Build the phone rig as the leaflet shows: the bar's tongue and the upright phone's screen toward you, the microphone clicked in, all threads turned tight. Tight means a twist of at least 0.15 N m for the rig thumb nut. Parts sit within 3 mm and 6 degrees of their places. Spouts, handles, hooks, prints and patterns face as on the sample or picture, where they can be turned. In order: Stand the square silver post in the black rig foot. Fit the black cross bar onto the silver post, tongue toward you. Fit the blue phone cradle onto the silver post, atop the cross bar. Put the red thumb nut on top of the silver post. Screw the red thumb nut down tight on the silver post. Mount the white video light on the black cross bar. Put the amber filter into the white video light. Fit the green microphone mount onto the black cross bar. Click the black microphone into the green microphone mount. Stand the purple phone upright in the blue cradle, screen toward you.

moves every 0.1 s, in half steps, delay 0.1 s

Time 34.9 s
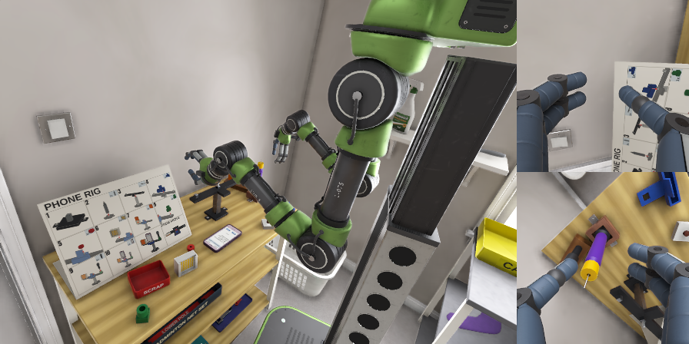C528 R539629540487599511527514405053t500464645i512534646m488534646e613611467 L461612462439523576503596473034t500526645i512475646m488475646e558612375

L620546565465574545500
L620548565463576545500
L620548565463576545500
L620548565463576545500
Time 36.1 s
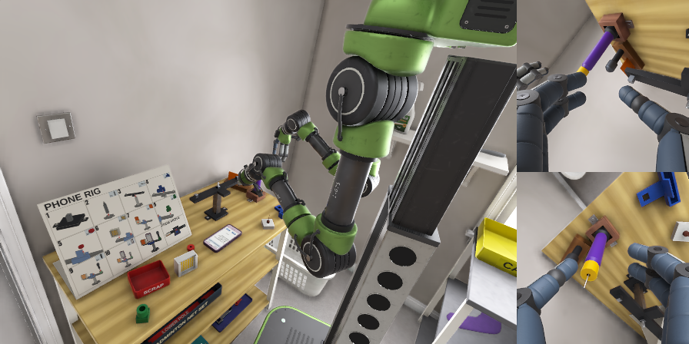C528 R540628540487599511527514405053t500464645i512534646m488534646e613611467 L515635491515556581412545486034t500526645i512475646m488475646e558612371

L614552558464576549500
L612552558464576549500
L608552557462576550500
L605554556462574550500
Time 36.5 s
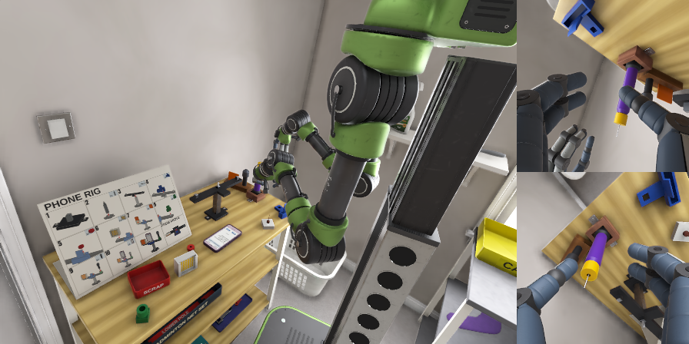C528 R540628540487599511527514405053t500464645i512534646m488534646e613611467 L535645501527578556404517522034t500526645i512475646m488475646e554612382

L601554555460572550500
L596556554458570549500
L587554550457564547500
L561540535469546534500
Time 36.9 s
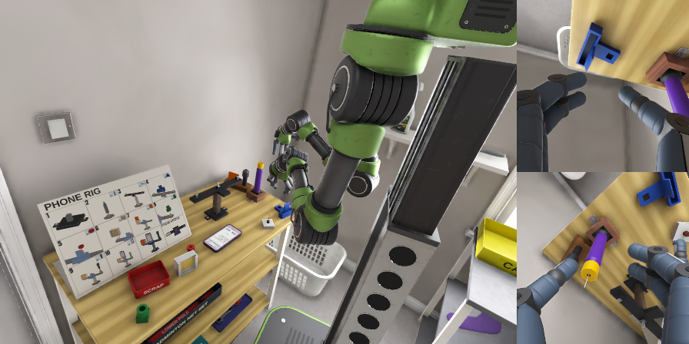C528 R540628540487599511527514405053t500464645i512534646m488534646e613611467 L549654509520594528416502555034t500526645i512475646m488475646e555610398

L535522519482526521500
hold
hold
hold
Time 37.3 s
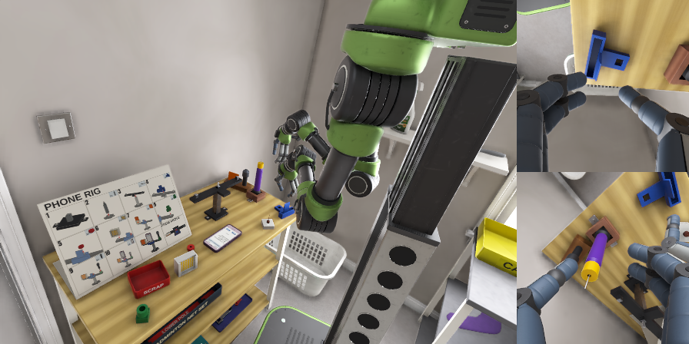C528 R540628540487599511527514405053t500464645i512534646m488534646e613611467 L553657511514597518423499564034t500526645i512475646m488475646e556608403

hold
hold
R512488518503506503500
R523472540506514507500 L502500500500500500500
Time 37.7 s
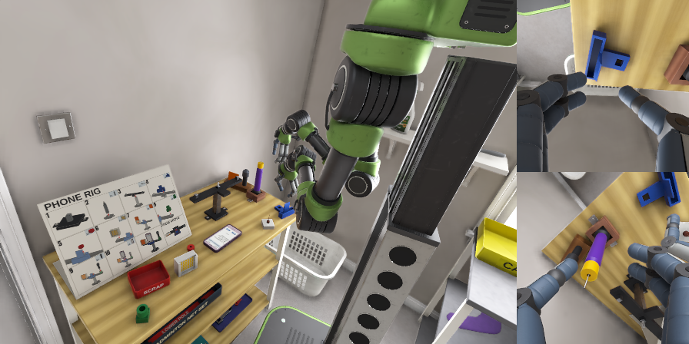C528 R540628540486598511527514405053t500464645i512534646m488534646e613611467 L554657511514597518423499564034t500526645i512475646m488475646e556608403

R548448575511528512500 L504500499498502500500
R573428602514540515500 L504504499497504503500
R599412619518548516500 L511514504493508506500
R614408620520552516500 L516528509488512511500
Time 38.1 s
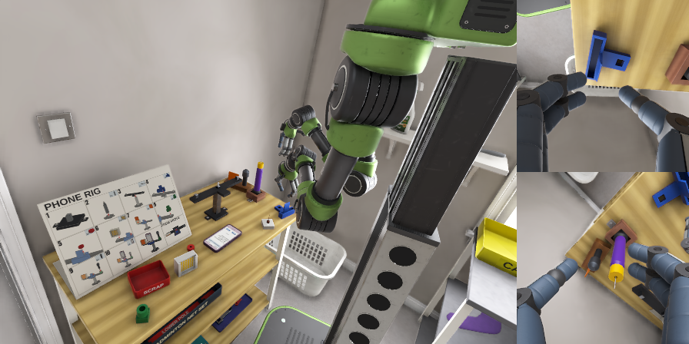C528 R547621552482597518512520403053t500464645i512534646m488534646e610611467 L554658511513598517424499565034t500526645i512475646m488475646e557608404

R607418601520544514500 L526542517481518517500
R591436574516536509500 L529548520476522522500
R559458542512522506500 L529546518478522519500
R533478519 L524536513481518517500
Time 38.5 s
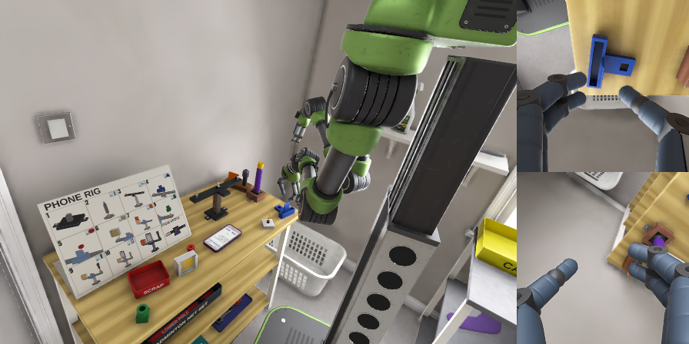C528 R564608568481593531487529405053t500464645i512534646m488534646e604612471 L558665514505600505431500572034t500526645i512475646m488475646e559605413

L515522505
L509512502
L504504499498502502500
hold
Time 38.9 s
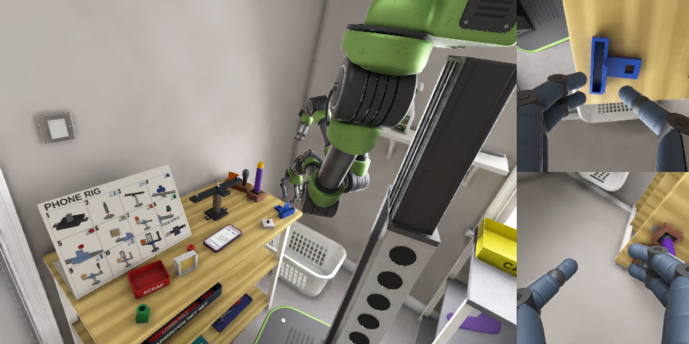C528 R565607569481593533485531406053t500464645i512534646m488534646e604612471 L559668515500600500435500576034t500526645i512475646m488475646e560603416

hold
hold
L500520498t500496500i500505500m500505500
L497540497
L497554497t500496500i500505500m500505500
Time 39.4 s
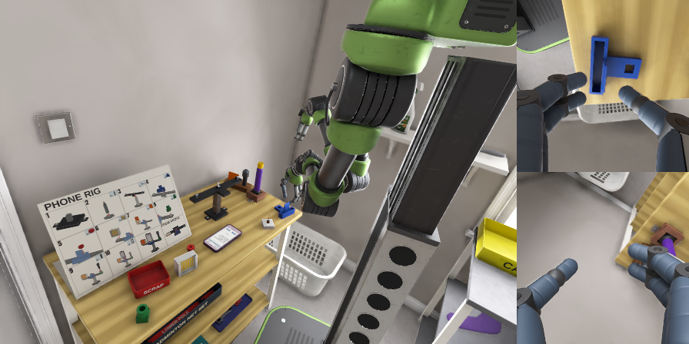C528 R565607569482593533485531406053t500464645i512534646m488534646e604612471 L560669515500600500435500576030t500524645i512477646m488477646e560603417

L497550497t500496500i500505500m500505500
L499536496t500496500i500505500m500505500
L500520498t500496500i500505500m500505500
L502510498t500496500i500505500m500505500
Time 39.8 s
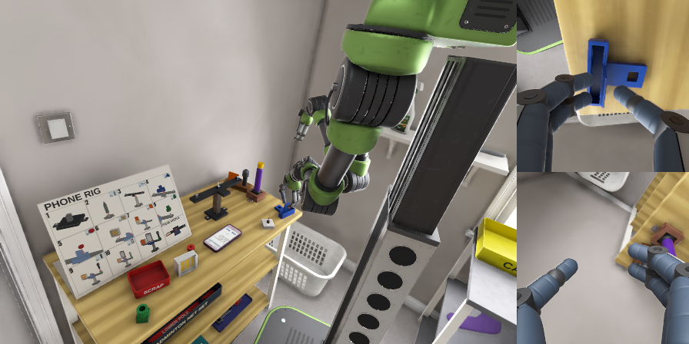C528 R565607569482593533485531406053t500464645i512534646m488534646e604612471 L559676515500600500435501576020t500520645i512482646m488482646e560602418

Lt500496500i500505500m500505500
L502500498t500496500i500505500m500505500
Lt500496500i500505500m500505500
Lt500496500i500505500m500505500
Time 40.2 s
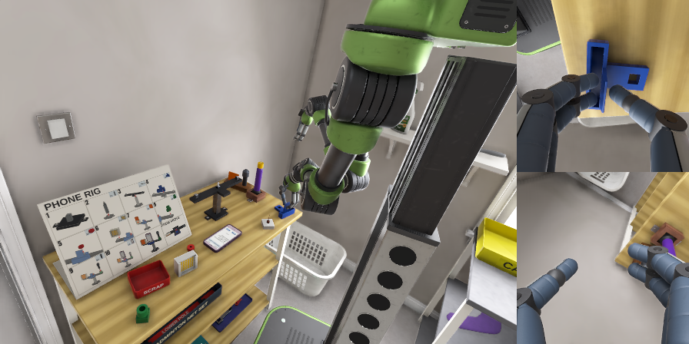C528 R565607569482593533485531406053t500464645i512534646m488534646e604612471 L559678515500600500435500576008t500514645i512489647m488489647e561602418

Lt500496500i500505500m500505500
Lt500496500i500505500m500505500
Lt500498499i500502499m500502499
Lt500492496i500506497m500506497
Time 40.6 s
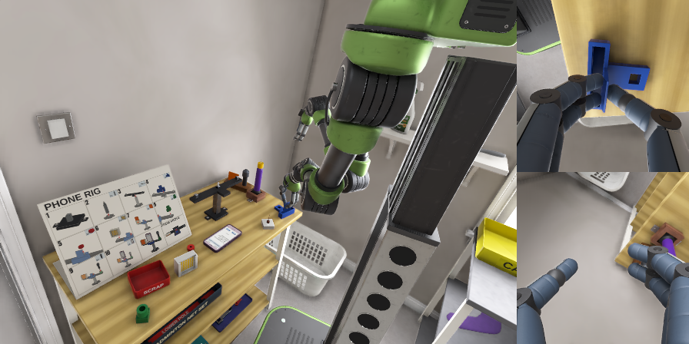C528 R565607569482593533485531406053t500464645i512534646m488534646e604612471 L559677515500600500435500576002t500511646i512493647m488493647e561602418

Lt500486493i500510495m500510495
Lt500485492i500511494m500511494
L502496498t500486493i500512494m500512494
L502488498
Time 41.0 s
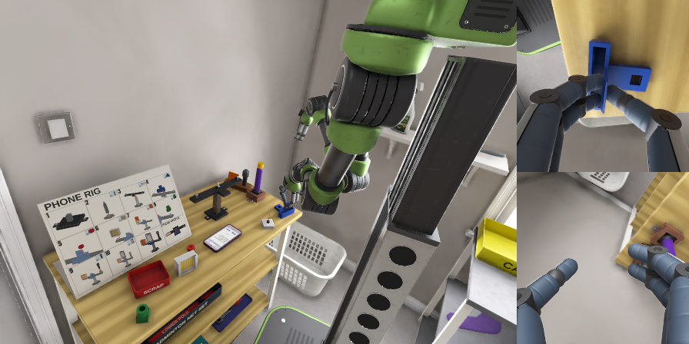C528 R565607569482593533485531406053t500464645i512534646m488534646e604612471 L559678515500600500435500576000t500510644i512493646m488493646e561602418

L502478498
L502464498
L500456498
L499462496
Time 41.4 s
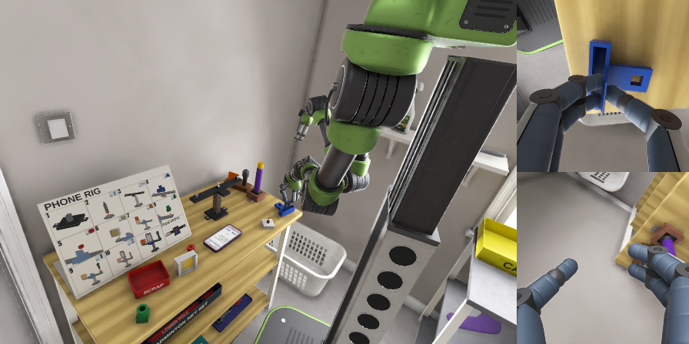C528 R565607569482593533485531406053t500464645i512534646m488534646e604612471 L559674515500600500435500576000t500510644i512493646m488493646e560603417

hold
hold
hold
hold
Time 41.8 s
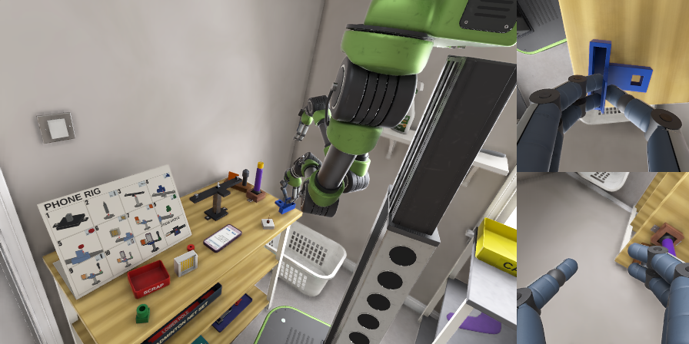C528 R565607569482593533485531406053t500464645i512534646m488534646e604612471 L559671515500600500435500576000t500510644i512493646m488493646e560603416

hold
L480484492500498500500
L456468486500496500500
L425450476498494500500
L403436469498492500500
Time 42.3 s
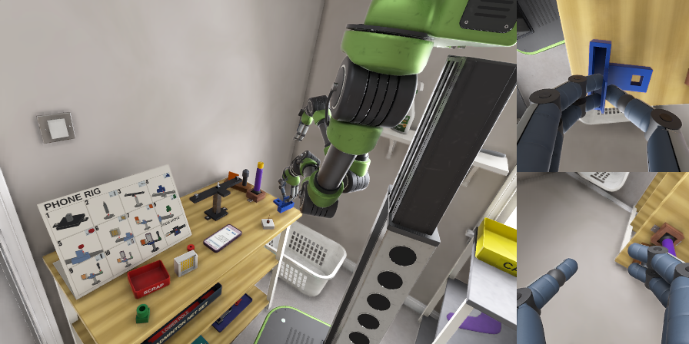C528 R565607569482593533485531406053t500464645i512534646m488534646e604612471 L554667514500600499434501575000t500510644i512493646m488493646e559604415

L387426464498492498500
L378420462498492498500
L376418461498492498500
L376418461498492500500
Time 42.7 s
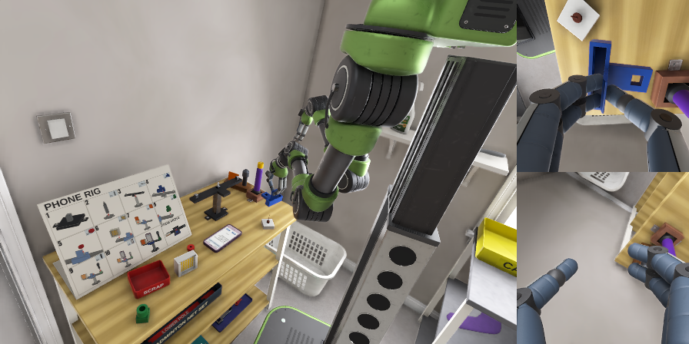C528 R565607569482593533485531406053t500464645i512534646m488534646e604612471 L538657509501600499431502572000t500510644i512493646m488493646e555605412

L376418461498492500500
L376418461498492500500
L374418461500492498500
L374420459500492498500
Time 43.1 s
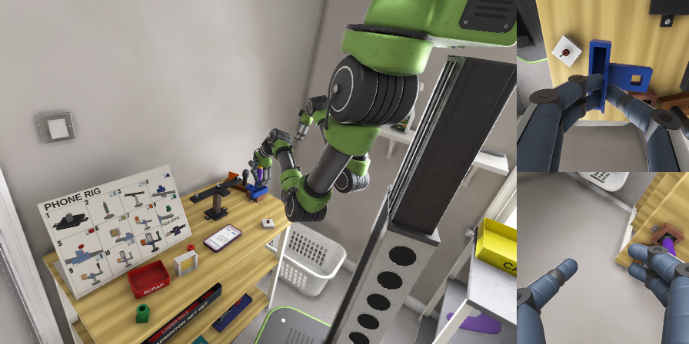C528 R565607569482593533485531406053t500464645i512534646m488534646e604612471 L516643503502600498427503569000t500510644i512493646m488493646e548605410

L372422460500492498500
L372428460500492498500
L376442461498492498500
L387458462498492498500
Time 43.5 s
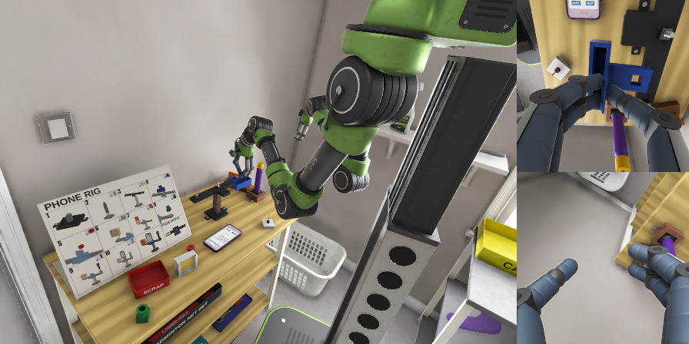C528 R565607569482593533485531406053t500464645i512534646m488534646e604612471 L499633499503600498425504566000t500510644i512493646m488493646e542604412

L417490470496494499500
L448514481498496498500
L477522489
hold
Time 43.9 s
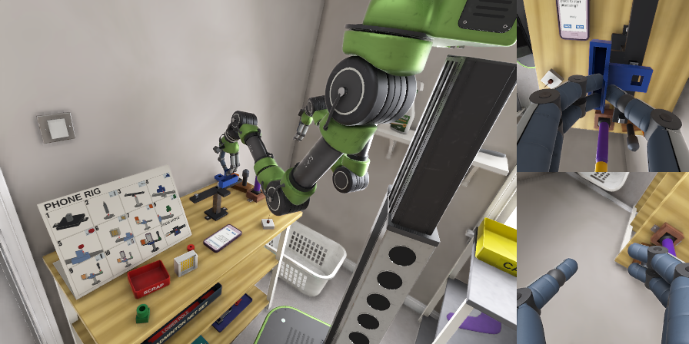C528 R565607569482593533485531406053t500464645i512534646m488534646e604612471 L486632495505600496423506563000t500510644i512493646m488493646e536602413

hold
hold
hold
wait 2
L502500498498500498500
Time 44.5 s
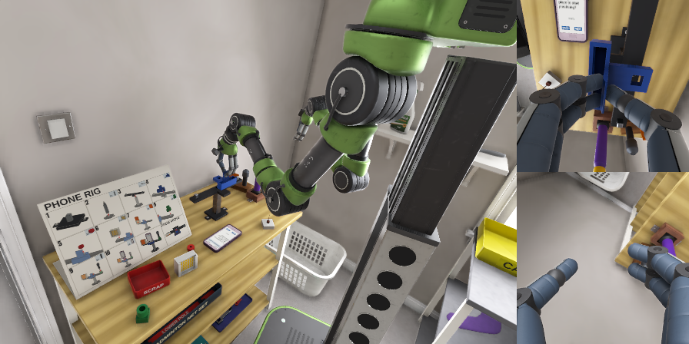C528 R565607569482593533485531406053t500464645i512534646m488534646e604612471 L485633495505600496423506563000t500510644i512493646m488493646e536602413

L502504498497500495500
L500508498496500493500
L500512498497500495500
L500512498
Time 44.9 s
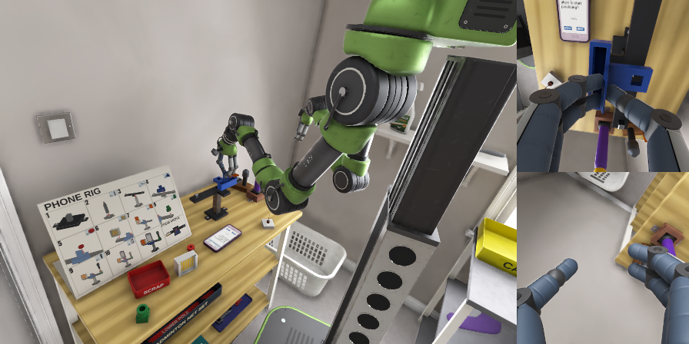C528 R565607569482593533485531406053t500464645i512534646m488534646e604612471 L485634495507600494423510563000t500510644i512493646m488493646e535602414

L502514498
L501514496
L501514496t500487495
L501514496
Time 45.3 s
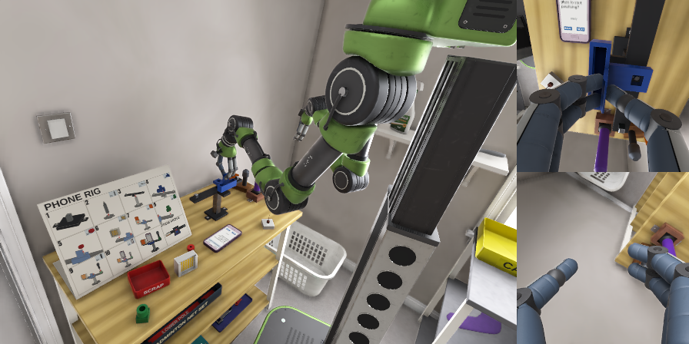C528 R565607569482593533485531406053t500464645i512534646m488534646e604612471 L485637494508599494423510563000t500510644i512493646m488493646e535602414

L502514498
L502514498
L502514498
L502514498502500502500
